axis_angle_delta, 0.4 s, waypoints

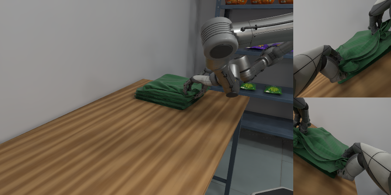R 617 -116 73, 40 0 -92, 92 0 40, 26, tips 16 34 132, 24 73 134, 6 78 135, -11 75 131. L 616 73 73, 40 -6 -92, -91 13 -40, 26, tips 16 -33 133, 24 -73 135, 7 -78 135, -11 -75 132. Base. Camera 258 1124 475, 48 -80 -36, -86 -52 0

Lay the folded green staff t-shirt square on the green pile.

right position: 0.3 0.0 0.3; rotation: 0.00 1.00 0.00 6.2; gripper: 2.8; thumb: -0.1 0.0 0.0; index: 0.0 0.0 0.1; middle: 0.0 -0.2 -0.1; ring: 0.0 -0.2 0.0
left position: 0.3 -0.1 0.4; rotation: 0.13 0.99 0.00 6.5; gripper: 3.2; thumb: -0.1 0.6 0.1; index: 0.1 -0.2 0.1; middle: 0.0 0.2 0.0; ring: 0.0 0.0 0.0
base: 0.0 0.0 0.0
